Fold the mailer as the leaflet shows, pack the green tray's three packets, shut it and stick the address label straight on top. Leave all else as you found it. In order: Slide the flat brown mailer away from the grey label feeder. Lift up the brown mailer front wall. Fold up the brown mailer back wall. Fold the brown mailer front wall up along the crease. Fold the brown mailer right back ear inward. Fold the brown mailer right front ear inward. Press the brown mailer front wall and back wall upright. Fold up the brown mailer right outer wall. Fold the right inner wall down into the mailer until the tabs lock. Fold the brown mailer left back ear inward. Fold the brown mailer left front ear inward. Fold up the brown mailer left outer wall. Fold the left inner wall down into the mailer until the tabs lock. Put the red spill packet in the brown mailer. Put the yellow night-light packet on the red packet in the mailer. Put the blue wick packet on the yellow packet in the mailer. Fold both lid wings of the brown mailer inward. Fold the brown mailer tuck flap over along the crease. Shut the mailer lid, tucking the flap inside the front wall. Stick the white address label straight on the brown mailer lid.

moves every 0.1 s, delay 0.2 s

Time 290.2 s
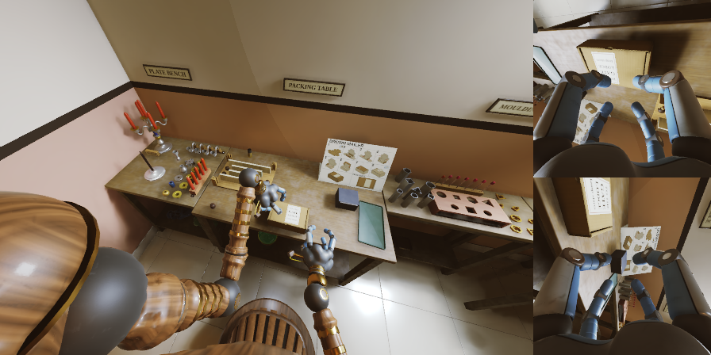C548 R560704336525531592574432503059t500460679i540500679m500539679r460500679e567668171 L510699375540590517421543457060t500540679i540500679m500460679r460500679e465679269

hold
R500500498
hold
hold
hold
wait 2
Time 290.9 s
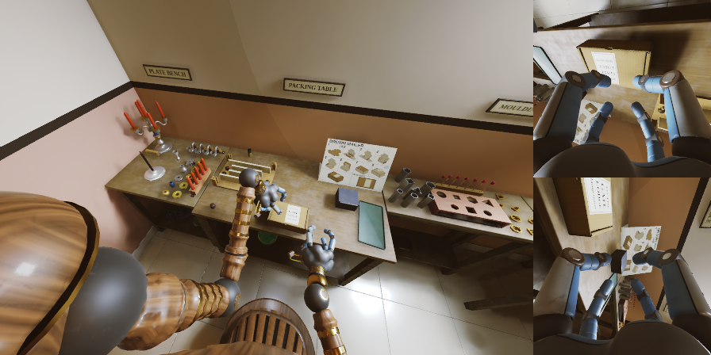C548 R560704336525531592574432503059t500460679i540500679m500539679r460500679e567668171 L510700374540590517421543457060t500540679i540500679m500460679r460500679e465679269

hold
hold
hold
hold
hold
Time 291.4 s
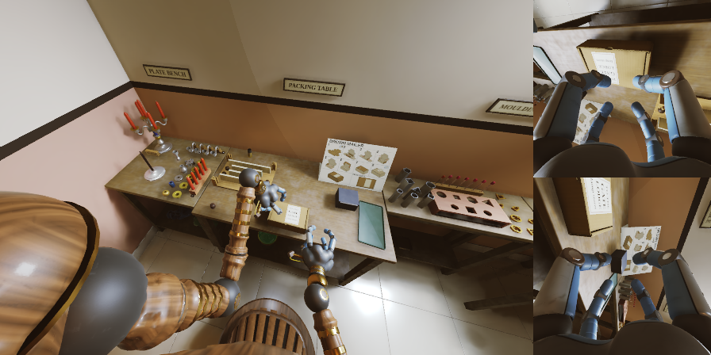C548 R560704336525531592574432503059t500460679i540500679m500539679r460500679e567668171 L510700374540590517421543457060t500540679i540500679m500460679r460500679e465679269

done
